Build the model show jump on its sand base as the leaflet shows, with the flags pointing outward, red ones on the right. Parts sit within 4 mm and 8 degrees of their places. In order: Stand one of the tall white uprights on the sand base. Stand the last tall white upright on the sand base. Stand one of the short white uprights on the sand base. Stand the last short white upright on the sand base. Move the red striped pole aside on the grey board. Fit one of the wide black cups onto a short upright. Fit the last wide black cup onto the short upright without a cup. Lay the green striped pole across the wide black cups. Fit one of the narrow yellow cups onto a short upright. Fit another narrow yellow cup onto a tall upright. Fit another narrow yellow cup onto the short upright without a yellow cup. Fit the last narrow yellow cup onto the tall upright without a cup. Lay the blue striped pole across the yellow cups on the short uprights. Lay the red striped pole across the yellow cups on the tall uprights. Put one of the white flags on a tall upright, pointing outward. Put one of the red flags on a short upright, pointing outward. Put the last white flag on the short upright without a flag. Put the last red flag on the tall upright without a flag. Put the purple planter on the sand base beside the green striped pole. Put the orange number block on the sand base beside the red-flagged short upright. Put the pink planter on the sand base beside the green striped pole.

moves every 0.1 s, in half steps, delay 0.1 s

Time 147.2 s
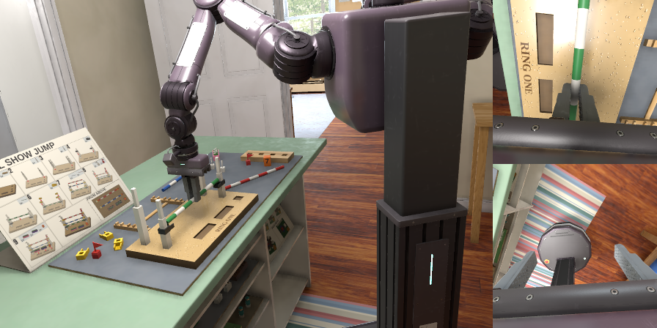C520 R599571604500600500599500514110e666494580 L448617513501600500409501542011e475490550

L499514502
L497512501
hold
L497508501
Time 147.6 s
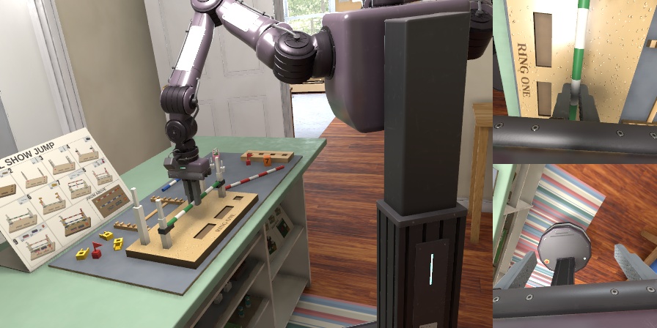C520 R599571604500600500599500514110e666494580 L448619513501600500409500542011e474491550

hold
hold
L498504504
hold
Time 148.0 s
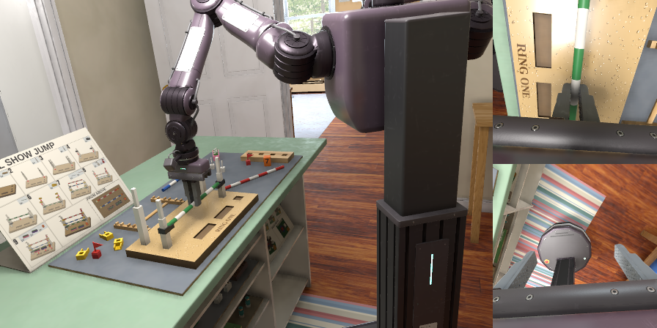C520 R599571604500600500599500514110e666494580 L448619512500600500409500542011e474491550

L498504504500500500513
hold
hold
L497504501
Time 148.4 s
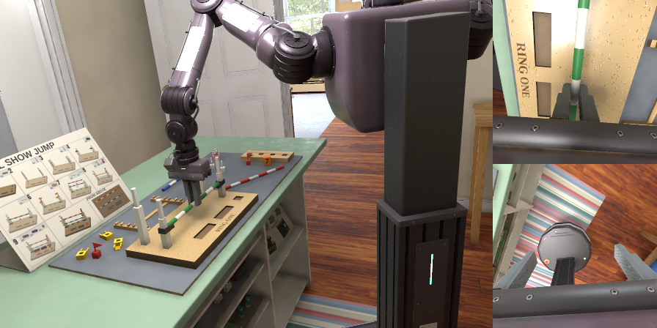C520 R599571604500600500599500514110e666494580 L448619513500600500409500542011e474491550

hold
hold
hold
hold
L497486501
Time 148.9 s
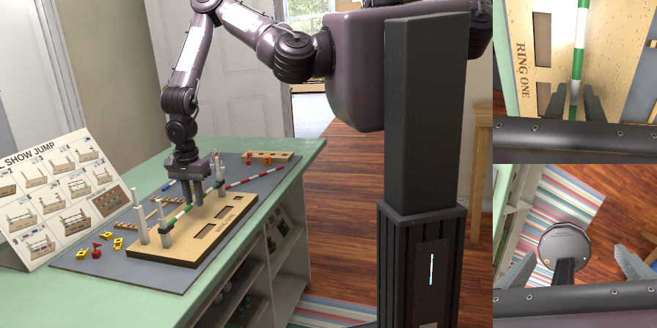C520 R599571604500600500599500515110e666494580 L448619513500600500409500542024e474491550

L493468501500498500513
L467458494500490500500
L436460484500480500500
L407484476500472500500
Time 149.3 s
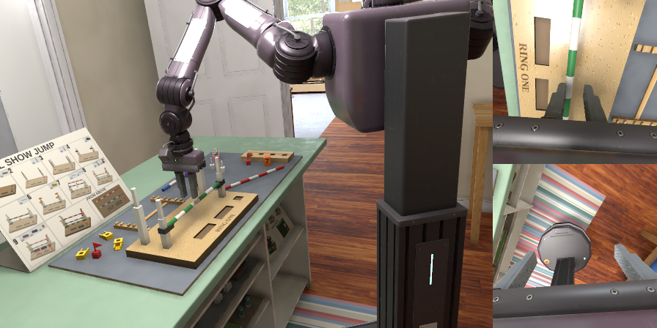C520 R599571604500600500599500514110e666494580 L442610511500600500406500535028e476487548

L389510471500466500500
L383520468500464500500
L384520471500464500500
L387520470500464500500
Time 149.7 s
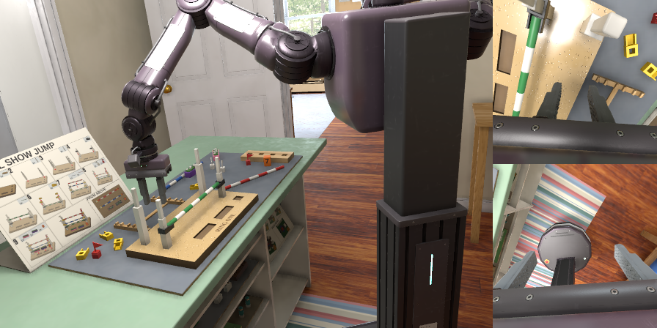C520 R599571604500600500599500515110e666494580 L417612504500600500400500509037e463493535

L391522470500464500500
L403532474499468502500
L422544481499476502500
L455548492499488502500
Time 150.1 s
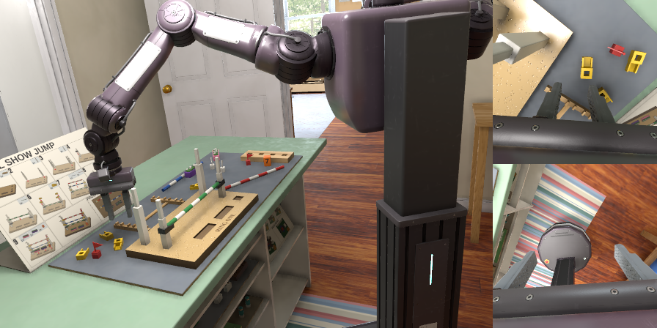C520 R599571604500600500599500515110e666494580 L397619498501600500401501485037e453503520

L483544498
L496528503499500502500
L498514504
hold
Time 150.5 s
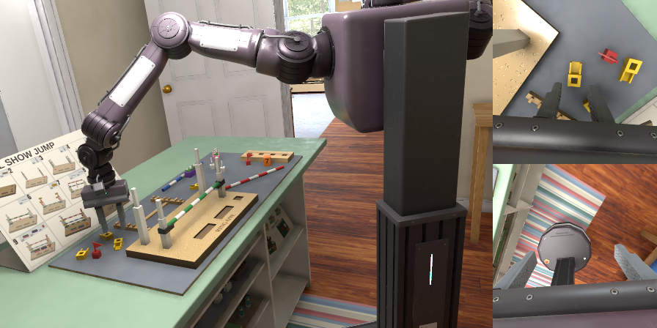C520 R599571604500600500599500514110e666494580 L395624497500600500401500483037e451507518

hold
hold
hold
L499518502
L499534502
